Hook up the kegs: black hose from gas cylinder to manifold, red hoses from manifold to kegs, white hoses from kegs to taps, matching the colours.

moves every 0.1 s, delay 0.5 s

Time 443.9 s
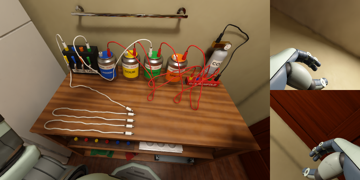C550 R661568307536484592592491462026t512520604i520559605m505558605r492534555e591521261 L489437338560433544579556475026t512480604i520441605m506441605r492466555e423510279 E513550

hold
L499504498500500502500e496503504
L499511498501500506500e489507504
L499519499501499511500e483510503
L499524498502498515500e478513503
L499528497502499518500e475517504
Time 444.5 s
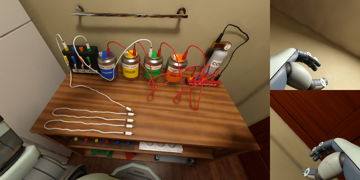C550 R661568307536484592592491462026t512520604i520559605m505558605r492534555e591521260 L489437338560434544579556475026t512480604i520441605m506441605r492466555e423510279 E513550

L500531497502499520500e474520506
L500531497502499520500e474523507
L501531497502499520500e476524508
L501531497502499520500e478525507
L502531497502499520500e480524506
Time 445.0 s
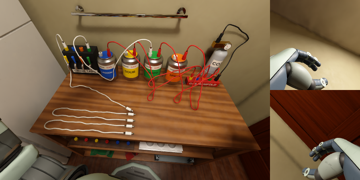C550 R661568307536484592592491462026t512520604i520559605m505558605r492534555e591521260 L489444338569442544571567477026t512480604i520441605m506441605r492466555e416514280 E513550

L502530497502499519500e482521502
L502530497502499519500e484519500
L502531496502499520500e486517498
L502531497502499520500
L502531497503499520500e489512496
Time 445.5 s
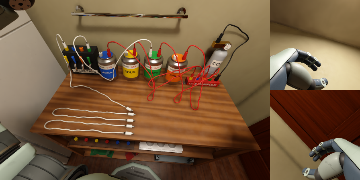C550 R661568307536484592592491462026t512520604i520559605m505558605r492534555e591521260 L491462337584468544543588481026t512480604i520441605m506441605r492466555e403525283 E513550

L503532497503500520500e491513499
L503533497504501520500
L503533497504502519500
L503532497504502519500
L503534497505503519500
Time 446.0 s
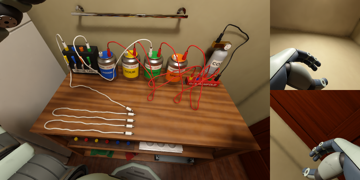C550 R661568307536484592592491462026t512520604i520559605m505558605r492534555e591521260 L492479336589498545510598485026t512480604i520441605m506441605r492466555e395535283 E513550

L504534496505504519500
L504535497505505519500
L504534498506506518500
L503534498506506517500
L504534497506507517500
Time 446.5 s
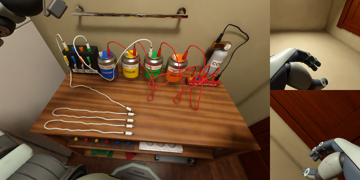C550 R661568307536484592592491462026t512520604i520559605m505558605r492534555e591521260 L493497335586526544475597492026t512480604i520441605m506441605r492466555e390540281 E513550

L504534497506508517500
L504534497507510516500
L504534498507510516500
L504533498506511516500
L503532498506511515500
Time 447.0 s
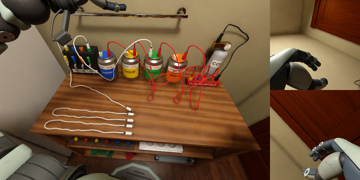C550 R661568307536484592592491462026t512520604i520559605m505558605r492534555e591521261 L495516334578548540445584505026t512480604i520441605m506441605r492466555e390541281 E513550

L503532497507511514500
L504533497507512514500
L504533497506512515500e513491511
L504533498506512515500
L504533498507512514500
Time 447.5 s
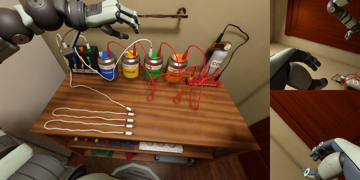C550 R661568307536484592592491462026t512520604i520559605m505558605r492534555e591521260 L497535333567565534426562526026t512480604i520441605m506441605r492466555e392539283 E513550

L504533497507512514500
L504532497506512515500
L504532497506512515500
L504530497506511513500
L503527497506510511500
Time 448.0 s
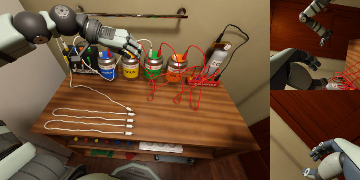C550 R661568307536484592592491462026t512520604i520559605m505558605r492534555e591521260 L498553331556578529421538548026t512480604i520441605m506441605r492466555e398535287 E513550

L502522498504508509500
L501516498503506507500
L500510499502503505500
hold
hold
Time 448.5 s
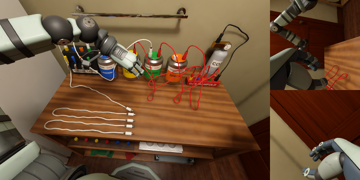C550 R661569307536484592592491462026t512520604i520559605m505558605r492534555e591521260 L500571330541587528428512568026t512480604i520441605m506441605r492466555e408527291 E513550

hold
hold
L500499499
L501499499
hold
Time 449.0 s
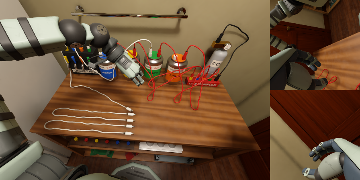C550 R661569307536484592592491462026t512520604i520559605m505558605r492534555e591521260 L500579330534590529434501575026t512480604i520441605m506441605r492466555e414523292 E513550

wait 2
B500500503
B500498514
B500496531
B500494545
B500493548
B500494539
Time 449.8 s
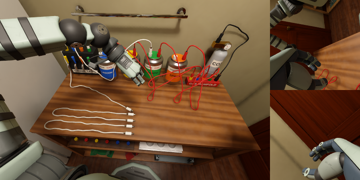C550 R661569307536484592592491462026t512520604i520559605m505558605r492534555e591521260 L501578330534590529434501575026t512480604i520441605m506441605r492466555e414523292 E513550

B500497521
hold
hold
hold
hold
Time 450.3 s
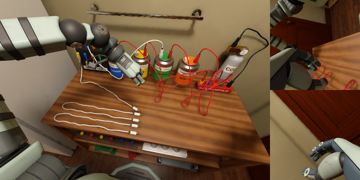C550 R661568307536484592592491462026t512520604i520559605m505558605r492534555e591521260 L501578330534590529434501575026t512480604i520441605m506441605r492466555e415523292 E513550

L499506499500504502500
L499513498500508503500
L501520498500512505500
L502524498501514506500
L502529498501516507500
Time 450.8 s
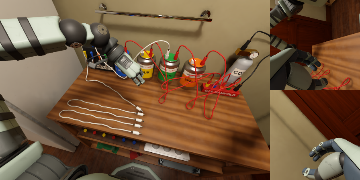C550 R661568307536484592592491462026t512520604i520559605m505558605r492534555e591521260 L501578330534590529434501575026t512480604i520441605m506441605r492466555e414523292 E513550

L502531498500516508500
L504537497500516508500
L505542496501514507500
L505544496501508503500
L504541496499504501500
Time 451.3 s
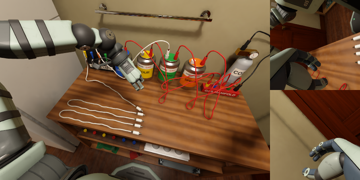C550 R661568307536484592592491462026t512520604i520559605m505558605r492534555e591521260 L501586329532592524446497584026t512480604i520441605m506441605r492466555e421522296 E513550

L502533497498508502500
L501523498498514504500
L501517499498517505500
L501514499497517506500
L500513500497517506500
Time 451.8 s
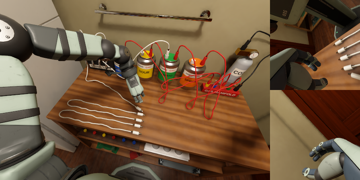C550 R661569307536484592592491462026t512520604i520559605m505558605r492534555e591521260 L503606328526595517469491595026t512480604i520441605m506441605r492466555e436524303 E513550

L500513500498517505500
L500512499498516505500
L500509499498514504500
L499507499499511503500
L499505500499508503500
